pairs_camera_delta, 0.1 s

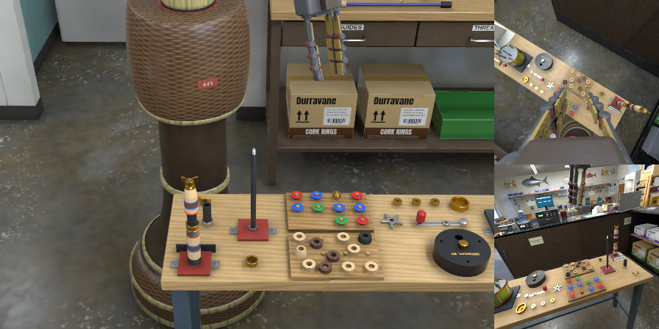R 174 -210 1410, 18 93 33, -83 33 -46, 43. Base. Camera 1153, 0 -81 -59

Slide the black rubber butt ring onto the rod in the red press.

position x=+53 y=-6 z=-15 rotation rx=-3.0 ry=-0.9 rz=-3.0 | base forward=+0 left=+0 turn_left=+0.0
